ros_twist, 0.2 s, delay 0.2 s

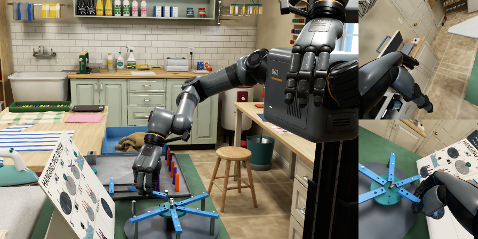R 527 -74 105, 1 -1 -100, 66 75 0, 11, tips 17 32 123, 25 59 125, 6 60 124, -14 43 56. L 362 398 479, -1 0 -100, -73 -69 0, 96, tips 17 13 122, 29 -106 123, 6 -107 125, -18 -107 121. Base. Camera 808 1005 605, -32 -92 -24, -95 32 2

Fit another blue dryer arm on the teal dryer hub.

right_twist: {linear: {x: -0.004, y: -0.002, z: -0.001}, angular: {x: 0.02, y: 0.00, z: 0.03}}
right_gripper: {position: 0.000}
right_thumb: {thumb_x: 0.000, thumb_y: 0.000, thumb_z: 0.000}
right_index: {index_x: 0.000, index_y: 0.000, index_z: 0.000}
right_middle: {middle_x: 0.000, middle_y: 0.000, middle_z: 0.000}
right_ring: {ring_x: 0.000, ring_y: 0.000, ring_z: 0.000}
left_twist: {linear: {x: 0.000, y: 0.000, z: 0.000}, angular: {x: 0.00, y: 0.00, z: 0.00}}
left_gripper: {position: 0.096}
left_thumb: {thumb_x: 0.000, thumb_y: 0.000, thumb_z: 0.000}
left_index: {index_x: 0.000, index_y: 0.000, index_z: 0.000}
left_middle: {middle_x: 0.000, middle_y: 0.000, middle_z: 0.000}
left_ring: {ring_x: 0.000, ring_y: 0.000, ring_z: 0.000}
cmd_vel: {linear: {x: 0.000, y: 0.000}, angular: {z: 0.00}}
